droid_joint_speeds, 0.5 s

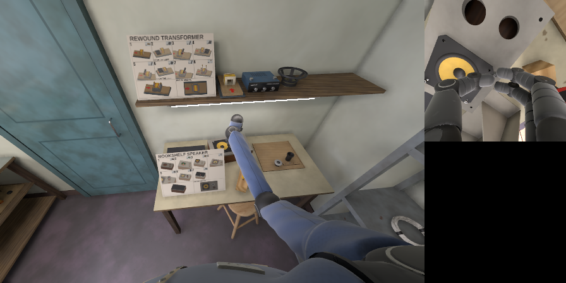R joints 29 6 -15 79 38 -110 114, 870 -236 914, 1 0 -100, -77 -64 0, 0, tips 0 -13 159, 15 11 160, -15 9 160. Torso joints 934. Base. Head -5 45. Camera 139 -12 1752, 70 -7 -71, -10 -100 0

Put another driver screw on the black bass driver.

[0.01, -0.04, 0.00, -0.05, 0.01, 0.05, -0.01, 1.00, 0.000, 0.000, 0.000, 0.000, 0.000, 0.000, 0.000, 0.000, 0.000, 0.000, 0.000, 0.000, 0.000, 0.00, 0.00]
